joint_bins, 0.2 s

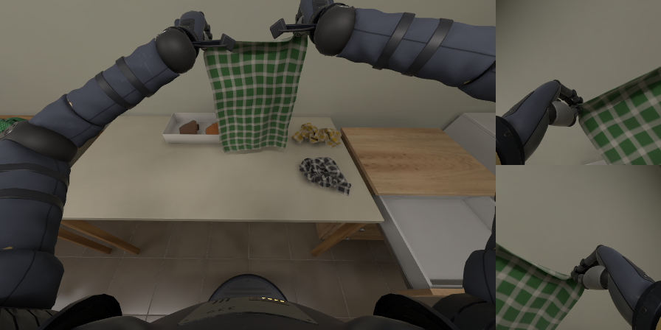R joints 114 37 -100 96 24 -57 85, 723 -145 1354, 77 1 -64, 64 -1 77, 0, tips 13 45 124, 22 50 126, 3 51 127, -13 47 121, -28 49 109. L joints 86 33 -68 97 13 -65 72, 724 121 1323, 77 -7 -63, -64 -8 -77, 0, tips 15 -54 118, 24 -57 126, 5 -55 124, -13 -51 122, -28 -52 109. Torso joints 766. Base. Head 0 50. Camera 127 0 1473, 64 0 -77, 0 -100 0

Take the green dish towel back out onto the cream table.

128 127 127 126 130 124 126 0 128 128 128 128 128 128 128 128 128 128 128 128 128 128 128 138 124 127 117 138 134 110 0 128 128 128 128 128 128 128 128 128 128 128 128 128 128 128 128 128 128 128 128 128
